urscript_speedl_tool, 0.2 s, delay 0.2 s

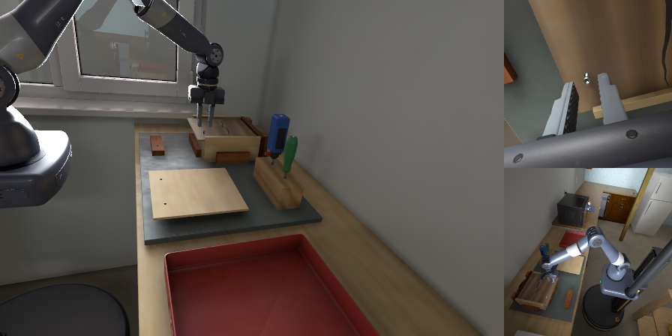R -120 317 939, 0 100 0, 94 0 35, 24. Base. Camera 454, 6 44 89, 99 -14 0

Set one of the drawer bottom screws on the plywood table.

speedl(in_tool([-0.004, -0.004, 0.021, 0.00, 0.00, -0.02]), a=5)
rq_move(198)
set_base([0.000, 0.000, 0.00])
